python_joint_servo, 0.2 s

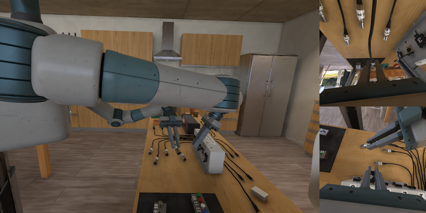R joints 83 14 -99 49 -62 90 -116, 677 -83 108, -41 26 -87, 52 85 0, 14. L joints 44 16 -41 86 86 -88 -59, 573 -47 108, -27 -72 -64, 95 -32 -4, 18. Torso joints 771. Base. Camera 134 -562 453, 53 82 -21, 84 -54 3
right.servo_j([1.448, 0.248, -1.720, 0.859, -1.081, 1.564, -2.026])
right.gripper.move(0.014)
left.servo_j([0.768, 0.274, -0.716, 1.508, 1.501, -1.544, -1.026])
left.gripper.move(0.018)
torso.move(0.771)
base.move(0.000, 0.000, 0.000)

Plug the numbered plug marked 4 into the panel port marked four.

right.servo_j([1.450, 0.250, -1.722, 0.863, -1.083, 1.568, -2.023])
right.gripper.move(0.010)
left.servo_j([0.719, 0.290, -0.695, 1.649, 1.389, -1.438, -0.772])
left.gripper.move(0.000)
